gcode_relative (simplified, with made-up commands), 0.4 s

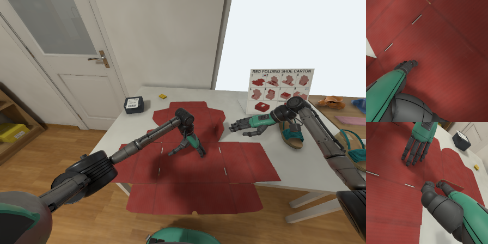R 549 -275 879, -2 -7 -100, 25 96 -7, 42, tips 57 91 69, 27 143 97, 4 154 102, -17 147 95, -39 125 83. L 466 56 819, -3 49 -87, -9 87 49, 96, tips 64 31 103, 27 -143 97, 4 -160 93, -18 -144 98, -39 -123 85. Base. Head 7 39. Camera 116 11 1356, 72 10 -69, 12 -99 -1

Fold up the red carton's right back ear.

T1 G91 G1 X-13.0 Y-25.4 Z11.0 A1.1 B-0.6 C0.0 S42.6
T1 M100 (thumb) -2.0 -1.1 -1.8
T2 M100 (middle) 1.2 -0.9 -0.9
